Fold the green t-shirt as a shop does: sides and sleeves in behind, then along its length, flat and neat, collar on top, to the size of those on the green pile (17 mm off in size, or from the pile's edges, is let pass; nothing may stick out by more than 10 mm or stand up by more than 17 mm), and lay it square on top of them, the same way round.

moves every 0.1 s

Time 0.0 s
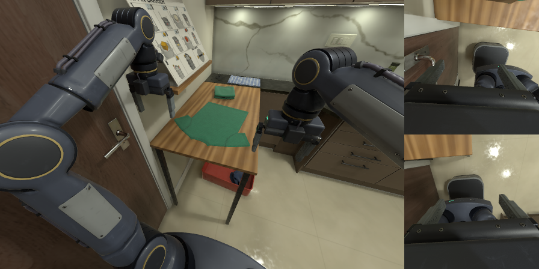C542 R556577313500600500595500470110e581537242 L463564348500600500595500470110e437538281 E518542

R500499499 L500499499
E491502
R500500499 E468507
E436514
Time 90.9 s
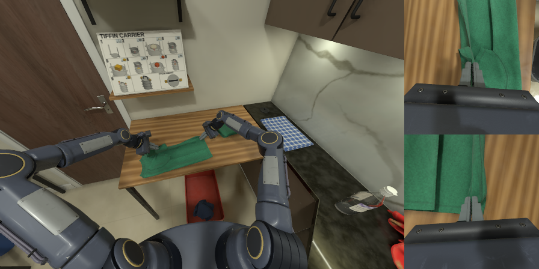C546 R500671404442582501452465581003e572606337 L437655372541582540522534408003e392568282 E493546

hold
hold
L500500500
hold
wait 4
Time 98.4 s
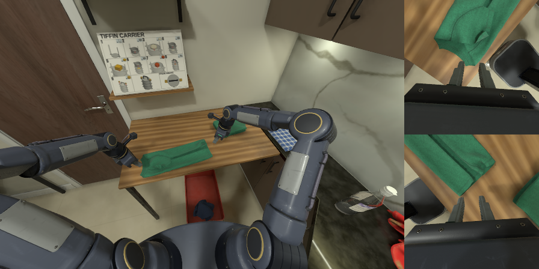C546 R522650383474596511534498594030e578564316 L420650343517596522574502432029e405548267 E493546

R503498497497508498500 L496498498497495499500
R501498498498504499500 L498499499498497500500
hold
R501499499 L501499499500500500500
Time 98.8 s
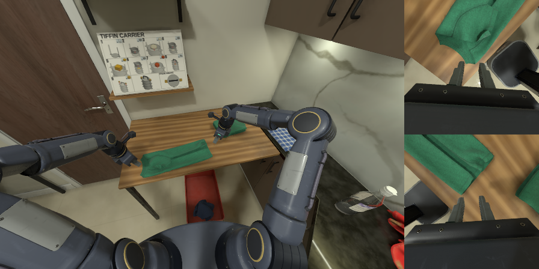C546 R522650382477597510541500591030e577563316 L419650343516597519577500436029e406548268 E493546

hold
L500500500
R501501498501502501500 L503500505500498500500
R501503497502503502500 L505500512500496500500
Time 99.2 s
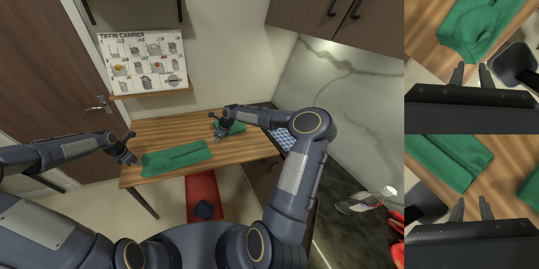C546 R523650382476596511542500591030e577563316 L419650344516597520578500437029e406548269 E493546

R502503496503504503500 L507501516500495500500
R502503496503505503500 L509501518500494500500
R503504495503505503500 L510501519500493500500
R502505495504505503500 L511501521501493500500
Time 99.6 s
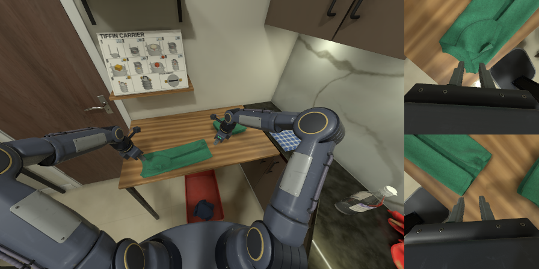C546 R523652380473595517548498588030e579561313 L423651352515597520583499444029e407550275 E493546

R502505496504505504500 L513502523501493500500
R502506496504506504503 L514503523500492500503
R502506496504507504500 L516503523500492501500
R500505496504506504500 L517503523500492501500
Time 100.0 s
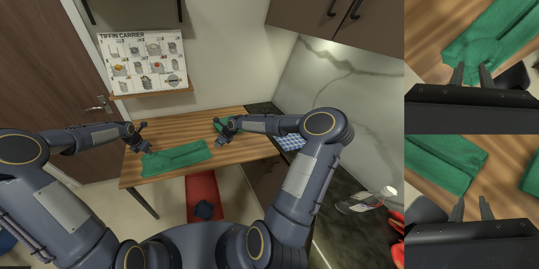C546 R524655379470592525556496583030e581559310 L429652363512597522589500454029e411553285 E493546

R500505496505506504500 L519504524500491500500
R500506496505507504500 L521504524501491500500
R498506496505507505500 L523504524501491500500
R498506497505507505500 L525505525500490500500
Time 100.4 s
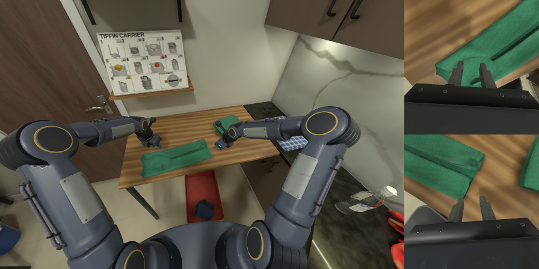C546 R523658378467588535565494576033e580557308 L438654374509597524594500467032e418556295 E493546

R498506497505507504500 L526506524500490500500
R497507498505508504500 L527506523501490500500
R496507498505508505500 L528507522501490500500
R495506498505507505500 L530507521500490500500
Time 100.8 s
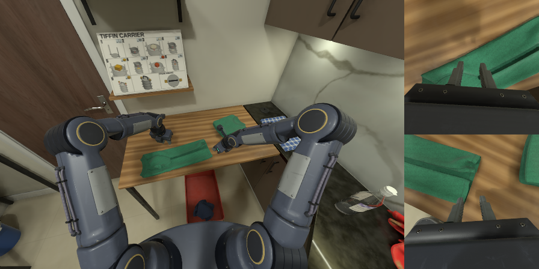C546 R522661377465582545573494568033e574554308 L450658385505597525598500482032e428561305 E493546

R495506498505507504500 L532507520500491500500
R494506499505507504500 L532508519501491500500
R493506500505507505500 L533508518500491500500e527519519
R494506500504507505503 L533508518500491500503
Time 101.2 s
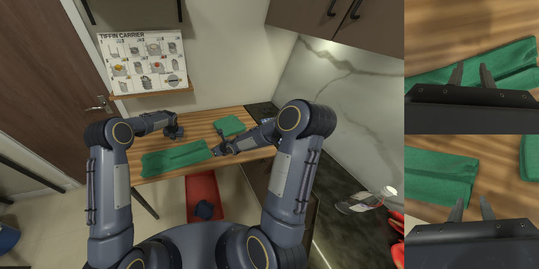C546 R520664377465576555581495559033e561552310 L464661393501597524600500496032e441568313 E493546

R493506500504507504500 L534509517501491500500
R493505500505507504500e469503506 L535509515501491500500
R493504500505507504500 L533507513500491500500
R493505500504506503500 L532508512500492500500
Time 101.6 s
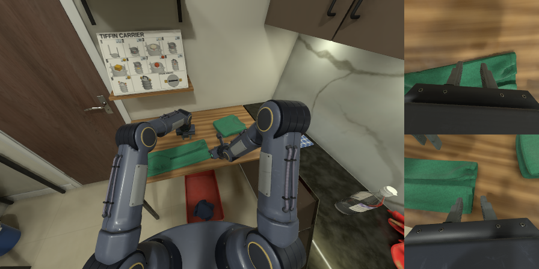C546 R517667377466570563587497550036e549553313 L479665401498597524600500510035e454577319 E493546

R493505501504506503500 L532508511500493500500
R493504501504506503500 L531508510501493500500
R492504501503505503500 L529507509501493500500
R493504501503504503500 L527507508500494500500
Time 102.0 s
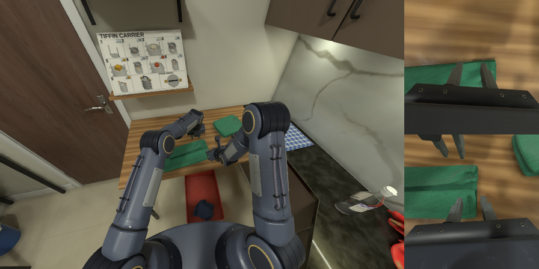C546 R514669378469565569591498542036e541556315 L492669405495597524598500521035e466589322 E493546

R494503501503504503500 L524506507500495500500
R495502500503504502500 L520505505501496500500
L512502502
R498500499 L503500499500499500500
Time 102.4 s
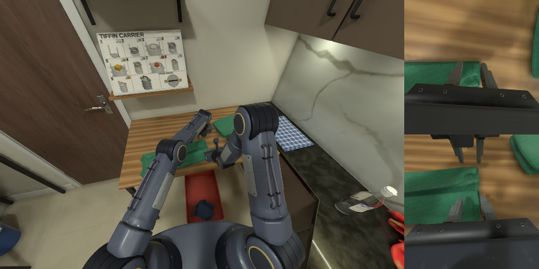C546 R512670379470561573593500538036e537558316 L501672408493597524596500527035e474600323 E493546

hold
hold
L500499499
hold
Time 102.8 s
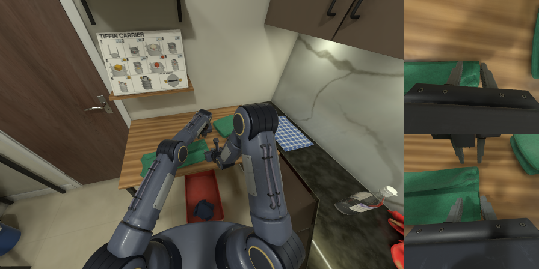C546 R511670379470561573593500538036e537559317 L501672408493597523596500527035e475601323 E493546

R499499499
R498499500
hold
hold
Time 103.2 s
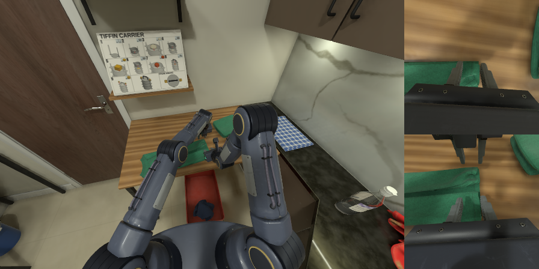C546 R511670379470561573593500538036e536559317 L501672408493597523596500527035e475601323 E493546

hold
R499501498 L498501498
R499504498499500500500 L498504498
R498506499 L497506498
R499507499499501500500 L497506498
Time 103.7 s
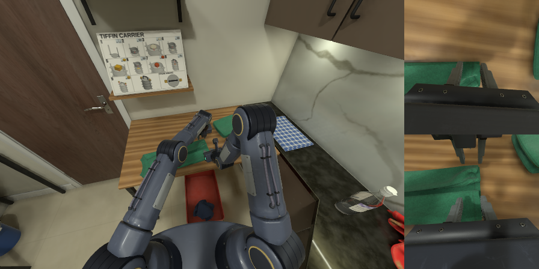C546 R511672379470562573593500538036e536560318 L501673408493597523596500527035e474601323 E493546

R498507498498501500500 L497506498500499499500
R498506499 L497507497
R499506499499500499500 L497506497
R499505499 L497504498
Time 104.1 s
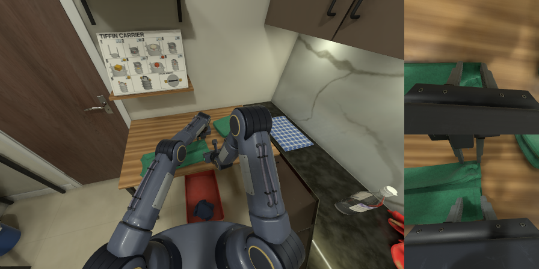C546 R510675379471564571593501537036e534562319 L500677407494597523596500528035e473601323 E493546

hold
hold
hold
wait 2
L499499498
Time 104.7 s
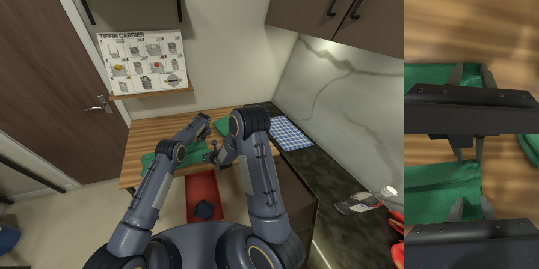C546 R510676379471564571593500537036e534562319 L499677407494597523596500528035e473601323 E493546

hold
hold
hold
R500500499 L499500499
R500502499 L499502499
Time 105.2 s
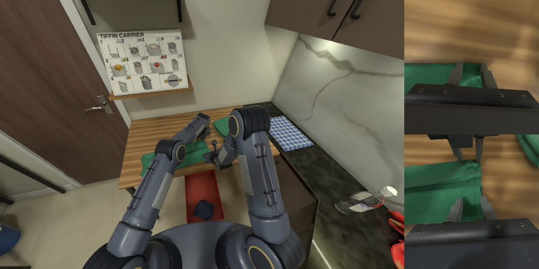C546 R510676379471564571593500537036e534562319 L499677407494597523596500528035e473601323 E493546

R499503499 L499503498
R499503499 L500503498
R500502499 L500503499
R500502499 L500504499
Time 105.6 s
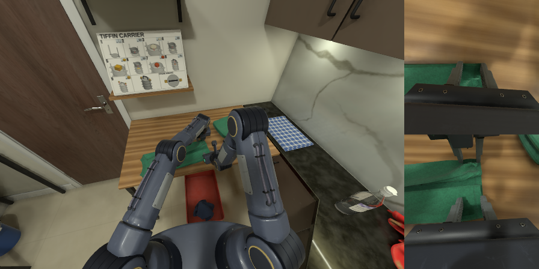C546 R510677379471564571593500537036e534564320 L499679408494597523596500528035e473602324 E493546

R500503499 L499504498
R500503499 L499504498
R500503499
L499504498
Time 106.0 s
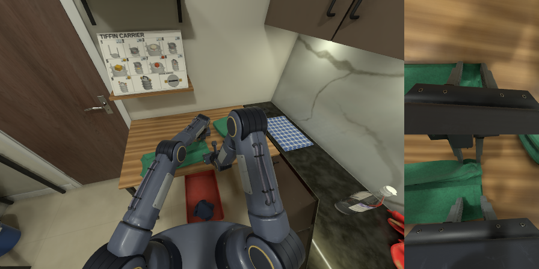C546 R510678379471563572593500537036e533564321 L499679408494597524596499528035e473602324 E493546

hold
hold
L499505498
hold
L499504498
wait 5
R499502498499501500495 L499504498500500501495
hold
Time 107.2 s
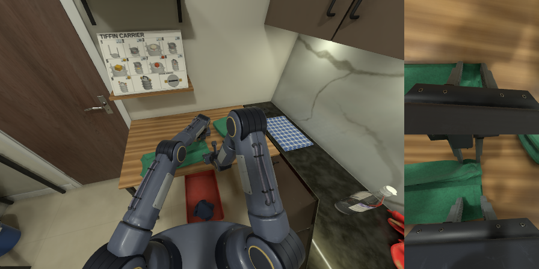C546 R510678379472563572593500536033e533564321 L499679408493597524596500528035e473602324 E493546

hold
hold
hold
R499503499
R499503498499500500496 L498504498499500500495
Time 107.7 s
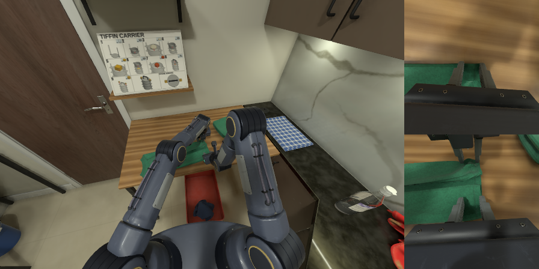C546 R510678379472563572593500536031e533564321 L499679408493597524596500528030e473602324 E493546

hold
R498503498499499500494 L497505497500500500496
R497503497
R497502497498500500495 L497504497499500500495
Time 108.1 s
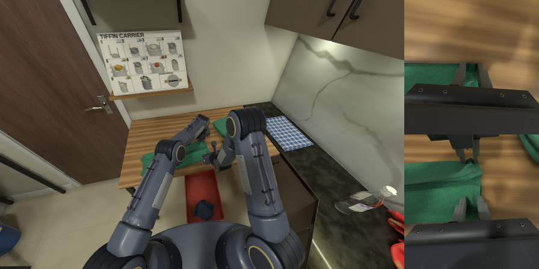C546 R509678379471563572593500537022e533564321 L499679408494597524596499528022e472601324 E493546

L496504497
R497503498499500500495 L497504497500500500495
L496504497
R497502497499500499496 L497504497499500501496
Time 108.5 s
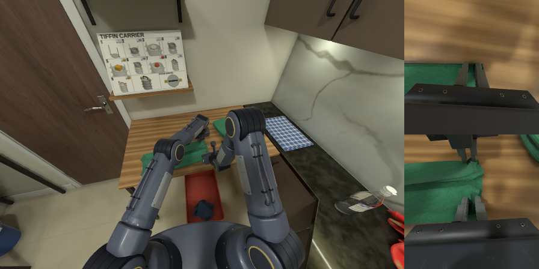C546 R509678379472563572593501536014e532564321 L498679407494597524596499528013e472600324 E493546

R497502497 L497504497499500501500
R497503498499500500497 L497504497500500500497
R497503498
L497504497
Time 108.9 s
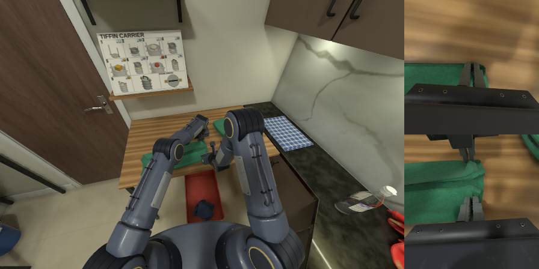C546 R508678379472564572593500536005e531564321 L497679407494597524596499528005e471599324 E493546

R497502497 L497505497
L496504497
R498503498
R498503498
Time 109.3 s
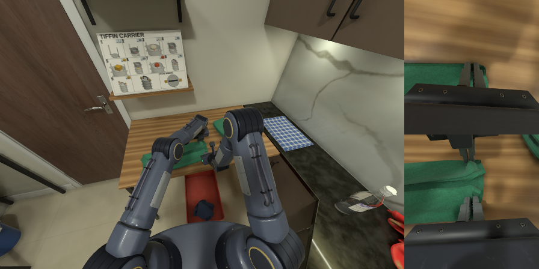C546 R507678378472564572593500536005e530564320 L496679407494597524596499528005e471598324 E493546

hold
hold
hold
R498500497 L498502498
R497497496499499499500 L497499498499500500500
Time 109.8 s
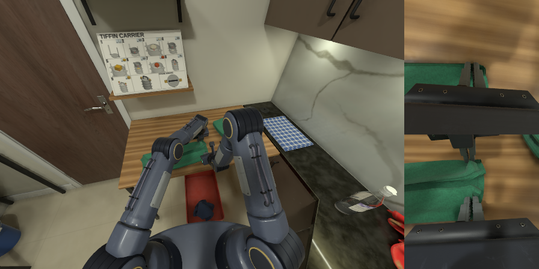C546 R507678378472564572593500536005e530564320 L496679407494597524596499528005e471598324 E493546

R496493496499499499495 L497495498
R496490497500500499500 L497491497500500499500
R496487498500500498500 L497487497500501498495
R496485498500500498500 L495485497
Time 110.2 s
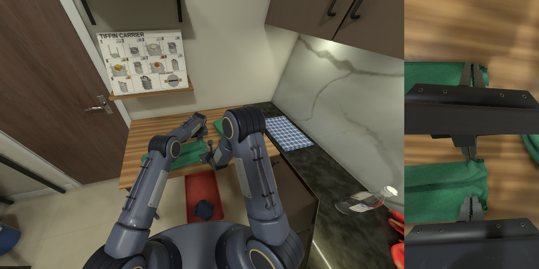C546 R505673377473565571593498537003e529560316 L495675406496597523596497528003e469595323 E493546

R494483498500500498500 L494484496500500498500
R493482497500500498500 L493482496500500497500
R492481496500501498500 L491480496
R491482495500501498500 L491481496500501498500
